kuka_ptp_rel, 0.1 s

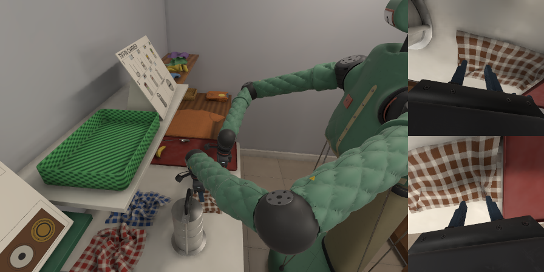R joints 63 33 -89 111 -123 84 -106, 661 -18 58, 12 1 -99, 10 -99 0, 44. L joints 82 39 -108 100 87 -71 67, 726 155 59, -14 -1 -99, 10 -99 0, 40. Torso joints 778. Base. Camera 653 843 827, 9 -84 -54, -99 -12 2

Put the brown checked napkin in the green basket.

R: PTP_REL {A1 -0.30, A2 -0.63, A3 -0.24, A4 0.04, A5 -1.26, A6 -0.24, A7 0.91}
L: PTP_REL {A1 -0.33, A2 -1.43, A3 0.41, A4 -1.91, A5 1.10, A6 -0.74, A7 -0.70}
